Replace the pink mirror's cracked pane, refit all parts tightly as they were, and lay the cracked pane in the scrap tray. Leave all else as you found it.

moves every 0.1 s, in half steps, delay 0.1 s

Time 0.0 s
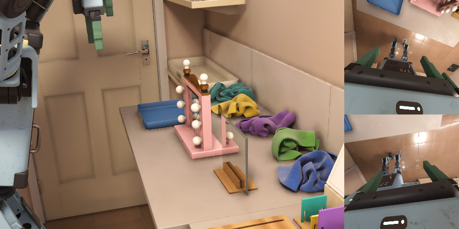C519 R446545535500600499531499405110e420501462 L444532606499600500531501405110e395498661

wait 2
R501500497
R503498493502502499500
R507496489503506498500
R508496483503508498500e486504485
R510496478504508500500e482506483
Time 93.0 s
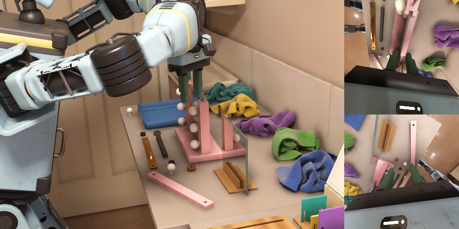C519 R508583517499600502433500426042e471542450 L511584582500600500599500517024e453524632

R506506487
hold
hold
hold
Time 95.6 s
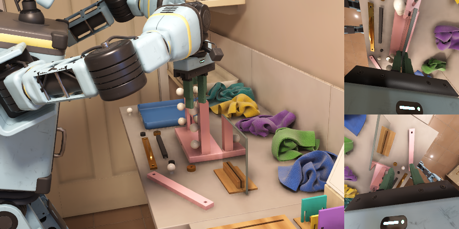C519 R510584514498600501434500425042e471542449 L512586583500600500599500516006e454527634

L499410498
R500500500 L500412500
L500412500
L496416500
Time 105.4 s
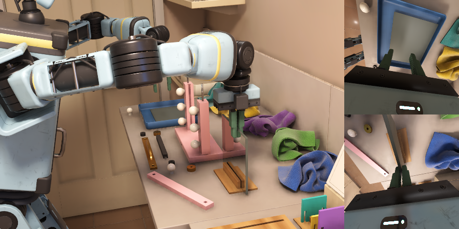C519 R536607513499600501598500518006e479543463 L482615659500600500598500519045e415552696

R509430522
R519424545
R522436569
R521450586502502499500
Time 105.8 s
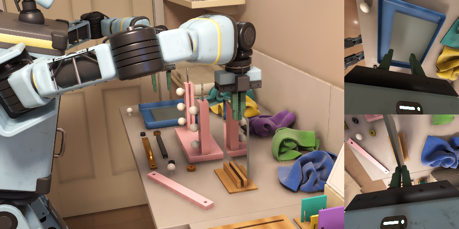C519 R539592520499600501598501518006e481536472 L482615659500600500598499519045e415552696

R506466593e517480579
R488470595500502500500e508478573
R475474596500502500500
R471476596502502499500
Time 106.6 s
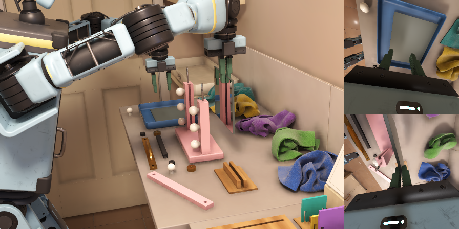C519 R533581559499600501599501516006e484531501 L482615659500600500598500519045e415552696

R467460580
R464440563502500499500
R465420531
R464410503
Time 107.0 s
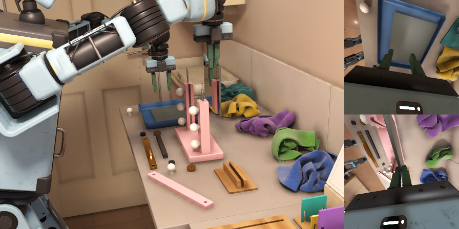C519 R525570577498600501599501515006e480525516 L482615659500600500598500519045e415552696

R456416490
R449438490
R458478493
R476514496
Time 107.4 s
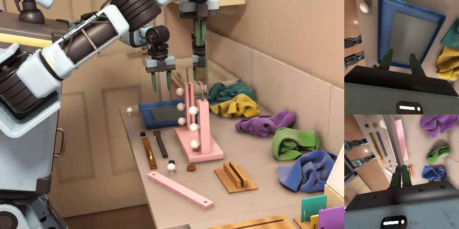C519 R515555576499600501599501516006e476518512 L482615659500600500598500519045e415552696

R492518498
R497504499
hold
hold
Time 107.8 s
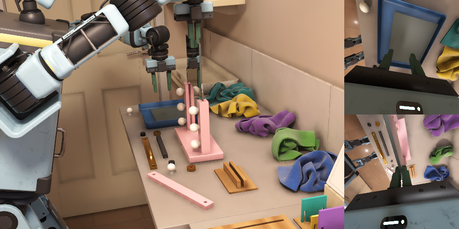C519 R513558576498600501599501516006e477518510 L482615659500600500598500519045e415552696

R502500496511500503500
R505504492519500504500
R505508492514500503500
R501510497
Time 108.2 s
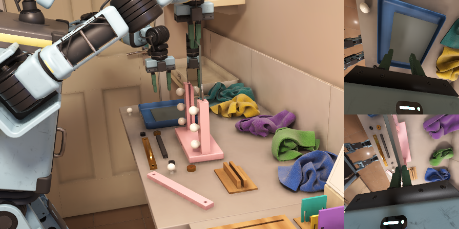C519 R514559574497599510599502516006e479520504 L482615659500600500598500519045e415552696

R498510501 L498500501
R498510501
R500506493
R501502487
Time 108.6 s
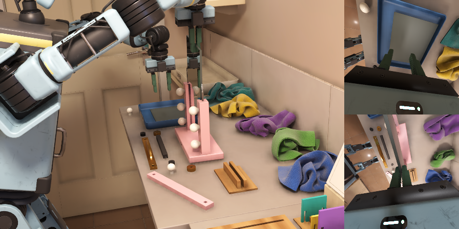C519 R514561574497599510599502516006e479521503 L482615659500600500598500519045e415552696

R501500497497500499500
R498502508492500498500
R497504514487500499500
R499504513489500497500
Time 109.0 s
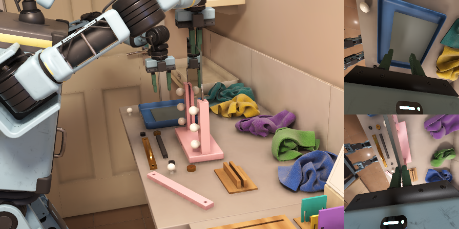C519 R514562574497600507599502516006e479521504 L482615659500600500598500519045e415552696

R498502508494500499500
R499498506
hold
hold
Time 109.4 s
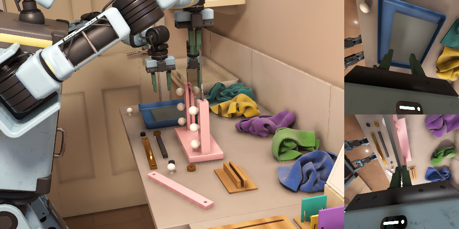C519 R514563576498600502599502515006e479521509 L482615659500600500598500519045e415552696

hold
R498524501
R498550501e507510489
R499568503e511520488
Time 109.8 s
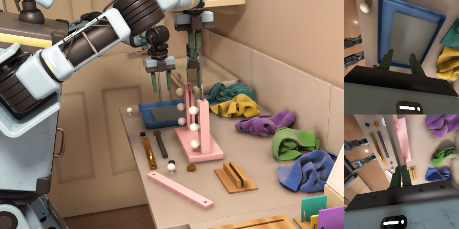C519 R513567576498600501599502515006e479521509 L482615659500600500598500519045e415552696

R499570503
R498576501
R498576501
R498574501
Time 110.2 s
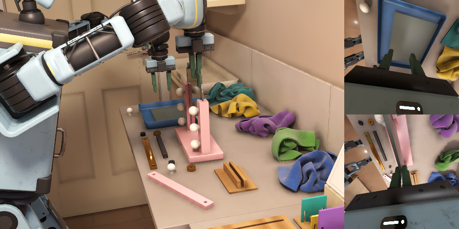C519 R513584577498600502599502515006e482527506 L482615659500600500598500519045e415552696

R498574501
R499564503
R498552504
R498534504
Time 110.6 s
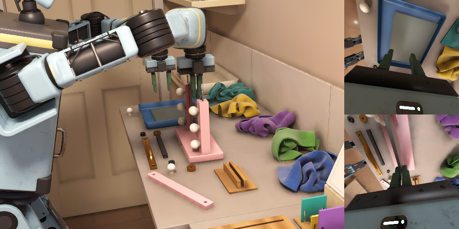C519 R513601577498600502599502515006e485536506 L482615659500600500598500519045e415552696

R498520504
R499510503
hold
R499510503
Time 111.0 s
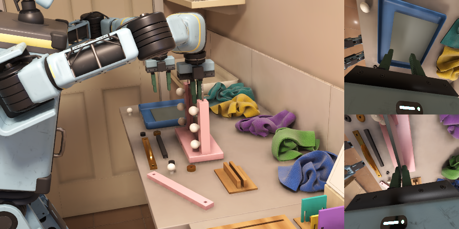C519 R513602577498600502599501515006e485536506 L482615659500600500598500519045e415552696

hold
R499512503500500500518
hold
hold
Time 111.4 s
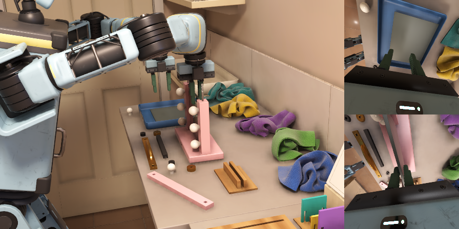C519 R513604577498600501599502515020e485537506 L482616659500600500598500519045e415552696

hold
R499492498
R499464498
R500434500500494500500
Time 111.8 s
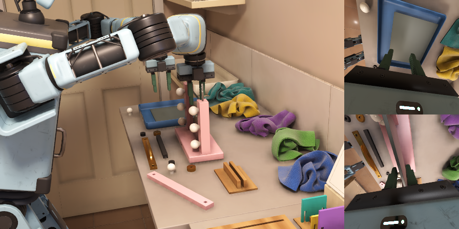C519 R513601577498600502599502515024e485536506 L482615659500600500598500519045e415552696

R497418499500470500500
R493420500499446503503
R480424503499430503500
R464434506498418501500
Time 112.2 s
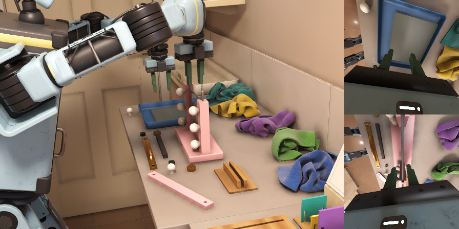C519 R511583577497600501587502550027e483529506 L482615659500600500598500519045e415552696

R446454508500412500500
R431480510501410502500
R428510510499408503500
R434536511499404503503
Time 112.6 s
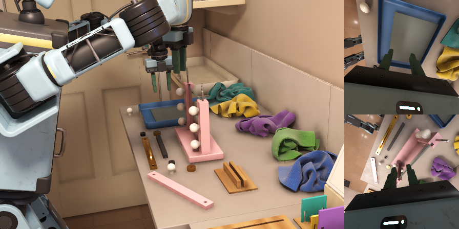C519 R499577579497600500544501590027e482527505 L482615659500600500598500519045e415552696

R447558510501402502500e512530500
R460568508501402502500
R471574506501402502500
R477578505503402501500
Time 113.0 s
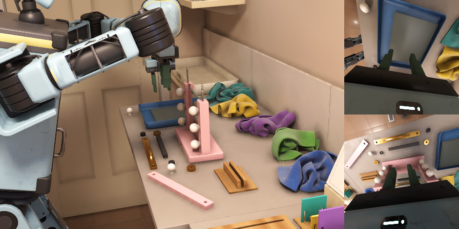C519 R488590581497600499471500596030e485534505 L482615659500600500598500519045e415552696

R483580503503404501500
R483580503503404501500
R483580503503408501500
R488580503502412499500
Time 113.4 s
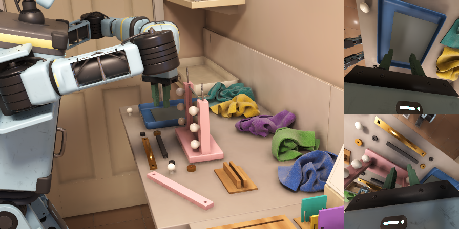C519 R484610582498600500410498545030e488549506 L482615659500600500598500519045e415552696

R490582504502416499500e504542507
R492578503503424501500
R494568501501446502500
R497554499500468500500
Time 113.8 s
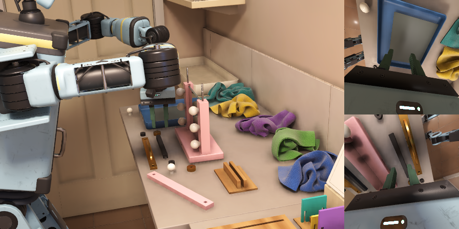C519 R482625582498600501400498495030e489556507 L482615659500600500598500519045e415552696

R500530500502486499500
hold
R503500501500500500500
hold
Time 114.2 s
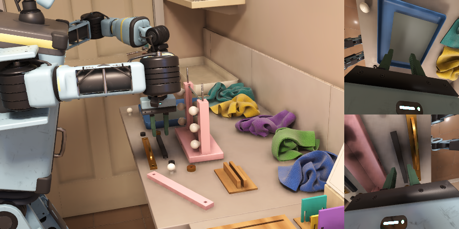C519 R482631582498600501401499485030e489560507 L482615659500600500598499519045e415552696

R500500500
R500504500
R500524500
R498546501
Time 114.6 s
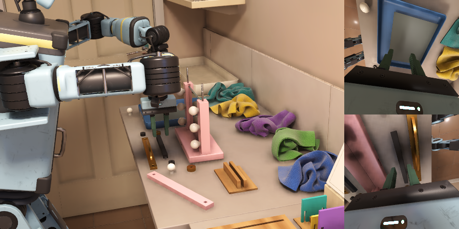C519 R482632582498600501401499485030e489561507 L482615659500600500598500519045e415552696

R498550501
R500542500
R500524500
hold
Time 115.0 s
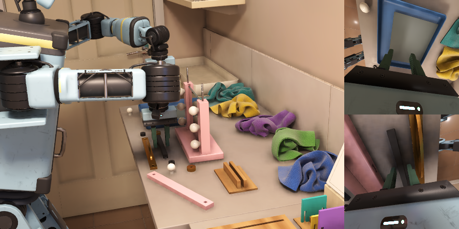C519 R482642583498600501401498485030e488567508 L482615659500600500598500519045e415552696

hold
hold
R500500500500502500470
hold
hold
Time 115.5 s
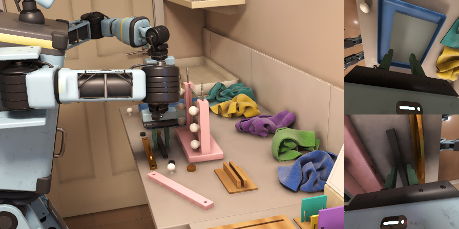C519 R482642583498600501401499486020e488567508 L482615659500600500598500519045e415552696

hold
R499496498
R499476498
R500448500
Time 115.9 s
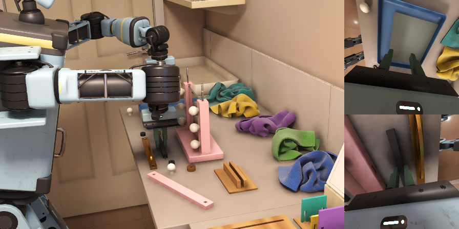C519 R482641582498600501401498486014e488567508 L482615659500600500598500519045e415552696

R501416502
R500394500
R504382500e497430492
R509378499
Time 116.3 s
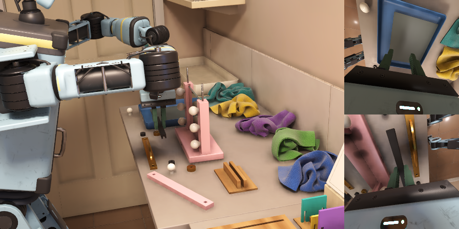C519 R482618582499600502401499486014e489553506 L482615659500600500598500519045e415552696

R519378500
R535384499
R563402498
R588426501
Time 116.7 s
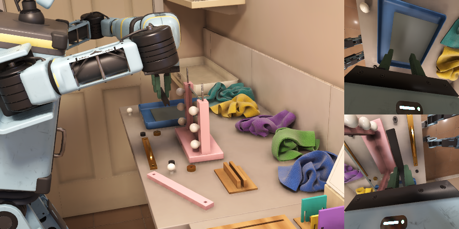C519 R491593582498600502401499485014e487541505 L482615659500600500598500519045e415552696

R601460503
R599490504499498498500
R570518503
R537530503
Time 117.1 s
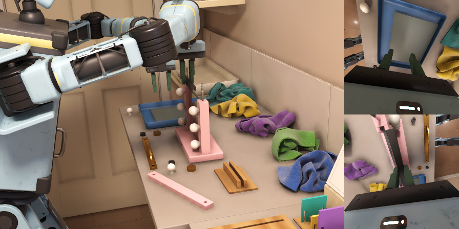C519 R509588582498600501401498485014e486541509 L482615659500600500598500519045e415552696

R514522500
hold
hold
hold
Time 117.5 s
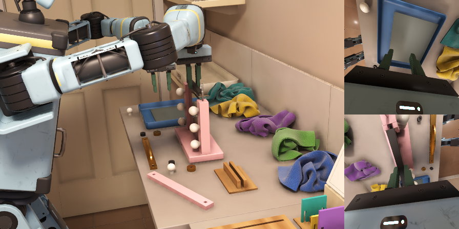C519 R512592583499600501401499485014e487543510 L482615659500600500598499519045e415552696

R500514500
R500524500
R500522500
R500514500
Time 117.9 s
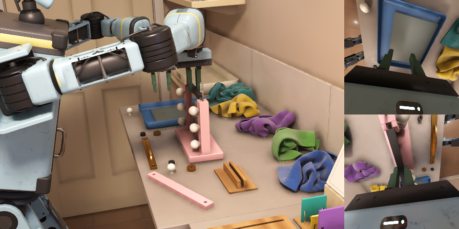C519 R512595583498600501401499485014e487545510 L482615659500600500598500519045e415552696

R498512501
R498512501
hold
R500502500500500500500
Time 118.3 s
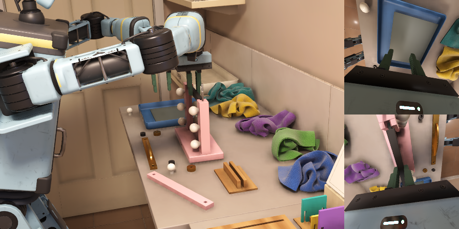C519 R512598583499600501401499485014e487546510 L482615659500600500598500519045e415552696

hold
hold
R500504500
R500506500
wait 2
R499508498498500501516
hold
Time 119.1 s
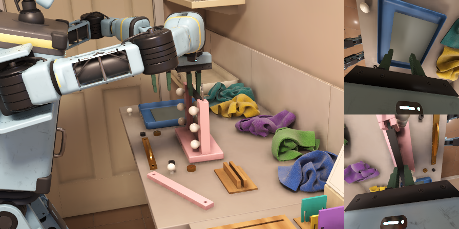C519 R512598583499600502401499485015e487547510 L482615659500600500598500519045e415552696

R500504500
hold
R500478500
R499444498
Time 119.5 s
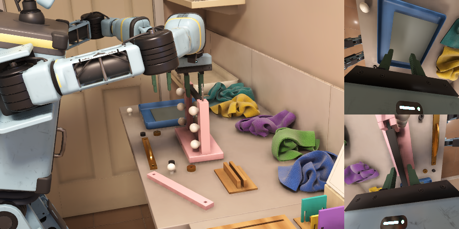C519 R512599583498600501401499485030e487547510 L482615659500600500598500519045e415552696

R496414486500498500500
R490400461500492500500
R481420432500486500505e494456433
R471468400500482500500e497480398
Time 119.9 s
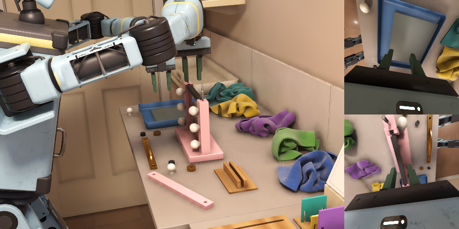C519 R510580577499600501402499481030e485536503 L482615659500600500598500519045e415552696

R467516386501480502506
R468546388501480502500
R467568395498478501504
R467580403498478501500
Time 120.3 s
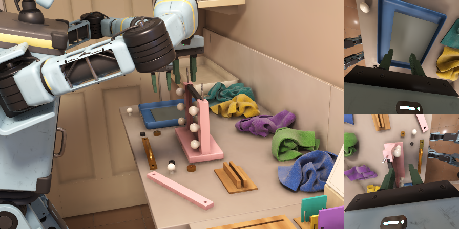C519 R503584553499600502406500466042e484542477 L482615659500600500598500519045e415552696

R468584404499478503500
R469584406499478503500
R469584409501480502500e457540409
R469586409500480500500
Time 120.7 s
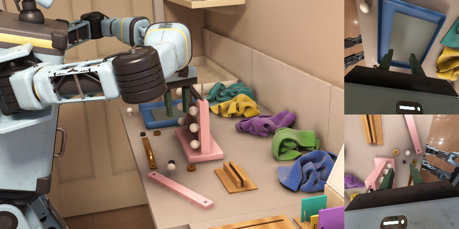C519 R497600535499600501412500453042e479550460 L482615659500600500598500519045e415552696

R472590418500480500500
R476596432500482500500
R486588455500488500500
R493572478498494501500
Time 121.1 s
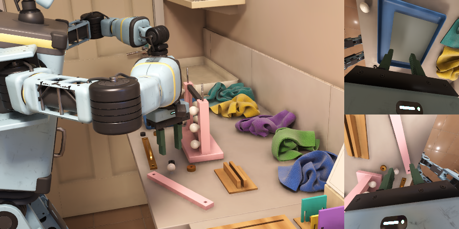C519 R490623516499600502420500439042e467561442 L482615659500600500598500519045e415552696

R499548494498496501500
R500520500500498500500
hold
hold
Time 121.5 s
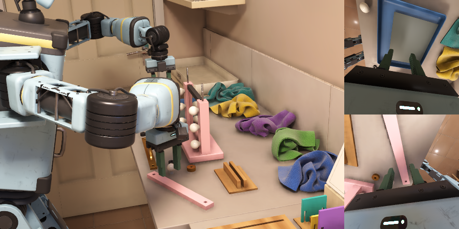C519 R490631514499600501422500437042e467564442 L482615659500600500598500519045e415552696

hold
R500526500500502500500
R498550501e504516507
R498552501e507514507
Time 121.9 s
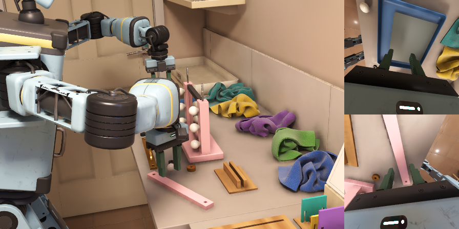C519 R490633514499600501422500438042e467565442 L482615659500600500598499519045e415552696

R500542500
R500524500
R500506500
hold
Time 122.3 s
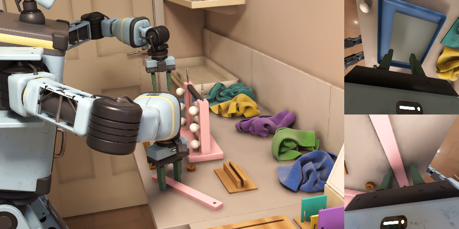C519 R489642514499600501421500438042e468568443 L482615659500600500598500519045e415552696

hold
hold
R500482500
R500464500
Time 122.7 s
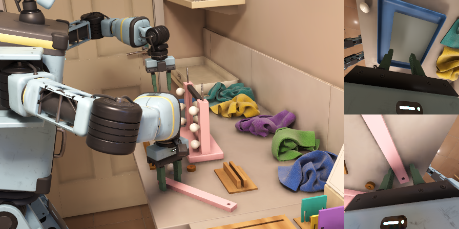C519 R489642514499600501421500438042e467567443 L482615659500600500598500519045e415552696

R502458499
R500464500
R500476500
hold
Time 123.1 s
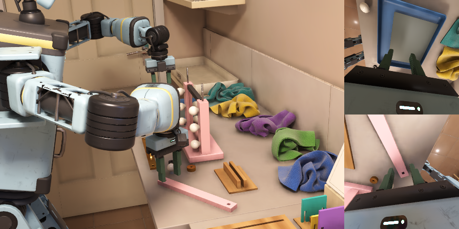C519 R489634514499600501421500438042e467565442 L482615659500600500598500519045e415552696

hold
hold
R515498474500496500500
R528494450500490500500
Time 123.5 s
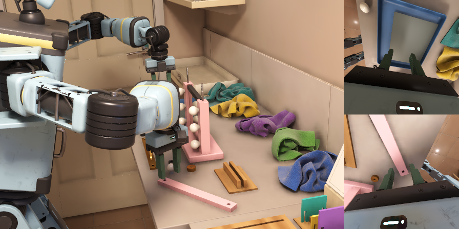C519 R491633512499600501422500437042e466564441 L482615659500600500598500519045e415552696

R537492434500484500500
R537492432500482500500
R530494443500486500500
R522494460500492500500
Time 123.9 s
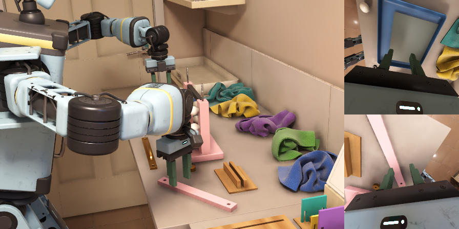C519 R498631498499600502430500429042e458563434 L482615659500600500598500519045e415552696

R513496480500496500500
hold
hold
hold
R498478501
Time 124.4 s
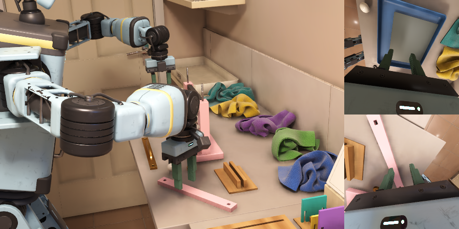C519 R500631496499600502431500427042e457563433 L482615659500600500598500519045e415552696

R500456500e496480498
R500452500
R499464498498500501500
R499482498
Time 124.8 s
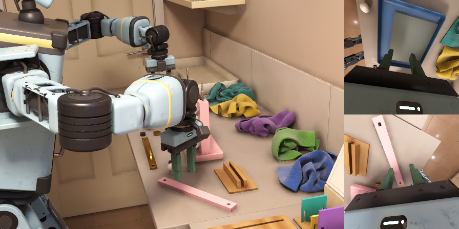C519 R499622496499600502431500427042e457560433 L482615659501600500598499519045e415551696

hold
hold
hold
R502524525
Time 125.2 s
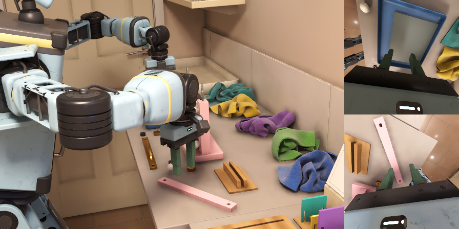C519 R499621495499600501431500427042e457559433 L482615659500600500598500519045e415551696

R504546547
R506548551
R506536539
R501520521
